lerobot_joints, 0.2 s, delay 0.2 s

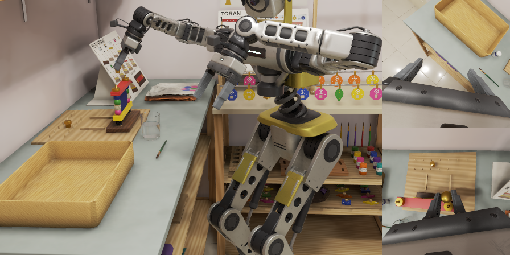R joints 93 98 -72 122 -102 87 46, 380 -466 212, 49 -22 -85, -41 -91 0, 26. L joints 119 64 -99 123 -97 74 50, 463 227 236, 58 -11 -81, -18 -98 0, 110. Torso joints 315. Base. Camera 1240 1313 591, -53 -79 -31, -83 56 -4
{"right_j1.pos": 93.3, "right_j2.pos": 98.4, "right_j3.pos": -71.5, "right_j4.pos": 122.0, "right_j5.pos": -102.4, "right_j6.pos": 86.6, "right_j7.pos": 46.0, "right_grip.pos": 24, "left_j1.pos": 119.3, "left_j2.pos": 64.5, "left_j3.pos": -98.8, "left_j4.pos": 122.6, "left_j5.pos": -96.8, "left_j6.pos": 74.1, "left_j7.pos": 50.0, "left_grip.pos": 100, "t1.pos": 315.2, "forward.pos": 0.0, "left.pos": 0.0, "turn_left.pos": 0.0}

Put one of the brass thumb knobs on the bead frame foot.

{"right_j1.pos": 92.8, "right_j2.pos": 102.0, "right_j3.pos": -71.6, "right_j4.pos": 128.3, "right_j5.pos": -101.9, "right_j6.pos": 86.1, "right_j7.pos": 49.1, "right_grip.pos": 15, "left_j1.pos": 119.3, "left_j2.pos": 64.5, "left_j3.pos": -98.8, "left_j4.pos": 122.6, "left_j5.pos": -96.8, "left_j6.pos": 74.1, "left_j7.pos": 50.0, "left_grip.pos": 100, "t1.pos": 315.2, "forward.pos": 0.0, "left.pos": 0.0, "turn_left.pos": 0.0}
